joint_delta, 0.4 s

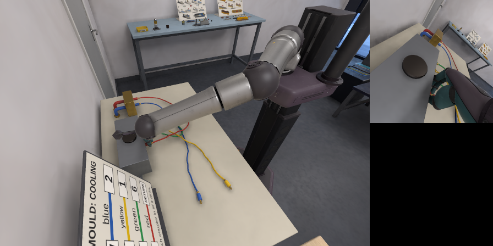R joints -35 90 -60 54 30 67 98, 661 11 59, -1 0 -100, -10 -99 0, 7, tips 15 34 125, 25 57 126, 6 56 126, -10 43 56, -22 42 50. Torso joints 869. Base. Camera 673 515 648, -24 -67 -70, -94 35 -1

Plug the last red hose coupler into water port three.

R492492500513498500497518t500492500i499510499m500511499r500497509l501497508 B500500500
